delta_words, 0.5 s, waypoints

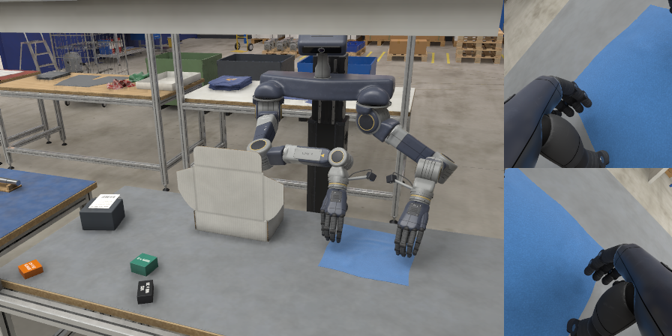R 256 748 1285, 0 100 2, -30 1 -95, 63, tips 15 8 124, 21 86 125, 4 86 125, -12 87 122, -26 84 111. L 441 747 1196, 0 100 1, 58 -1 82, 63, tips 15 -8 124, 21 -86 125, 4 -86 125, -12 -87 122, -27 -89 109. Base. Camera 793, -1 37 93, 100 3 0

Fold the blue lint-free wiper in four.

R right 1 down 31 near 4 tipnear 1 ccw 1 close 1t500500500i500500500m500500500r500500500l500502499 L down 30 near 4 tipaway 0 open 1t500500500i500500500m500500500r500500500l500500500 B500500500
